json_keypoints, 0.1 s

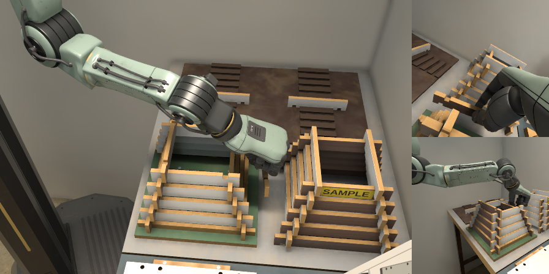R 469 -341 99, 13 10 -99, 87 -49 7, 0, tips 19 45 148, 22 67 150, 8 54 76, -13 52 68. Base. Camera 160 -864 818, 22 65 -73, 94 -34 -2
{"arm": {"points": [453.0, -353.1, 217.7, 460.1, -335.7, 98.8, 477.6, -345.5, 100.1], "thumb": [19.4, 44.7, 148.4], "index": [21.9, 67.5, 150.1], "middle": [8.4, 53.9, 75.9], "ring": [-13.4, 52.1, 67.7]}, "base": [0.0, 0.0, 0.000]}

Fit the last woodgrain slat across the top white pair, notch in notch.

{"arm": {"points": [437.6, -358.4, 254.6, 443.9, -340.0, 135.8, 461.2, -349.9, 136.9], "thumb": [21.1, 54.8, 145.3], "index": [23.6, 57.2, 146.4], "middle": [8.4, 54.0, 76.3], "ring": [-13.3, 52.2, 67.7]}, "base": [0.0, 0.1, 0.000]}
